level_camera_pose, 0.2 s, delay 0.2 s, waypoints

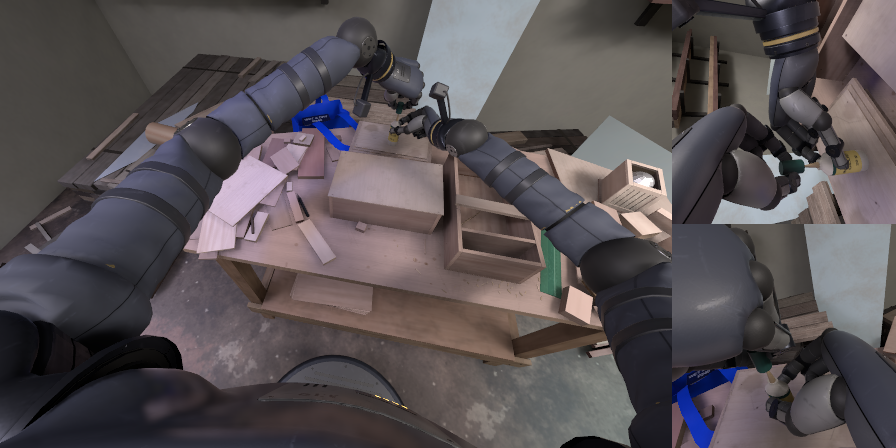R 161 420 597, -69 59 42, 48 -5 87, 4, tips 17 34 124, 16 62 125, 6 45 62, -10 43 56, -22 42 51. L 156 358 598, 10 82 57, -99 3 13, 2, tips 16 -36 124, 16 -60 125, 7 -45 63, -10 -43 56, -22 -42 51. Camera 1317, 0 82 57, 100 0 0
R540605399431559542548495587004t500500500i500500500m500500500r500500500l500500500 L539590400510582557401503513002t500500500i500500500m500500500r500500500l500500500

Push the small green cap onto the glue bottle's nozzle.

R540606399431559541549496587000t500519493i502482493m500500501 L539592400510582557401503513000t501490497i501509497l501501501
